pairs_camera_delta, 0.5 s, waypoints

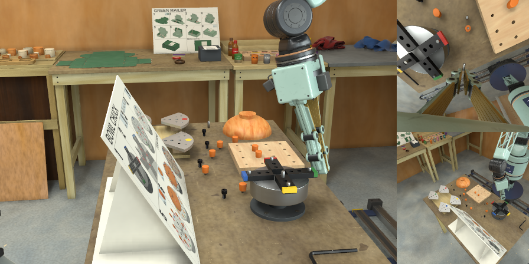R 279 73 1077, 26 95 19, 51 -30 80, 6. Base. Camera 507, -1 -94 -34

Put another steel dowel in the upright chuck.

position x=-22 y=-30 z=-18 rotation rx=-17.6 ry=+30.6 rz=-7.5 grip=-6 | base forward=+0 left=+0 turn_left=+0.0
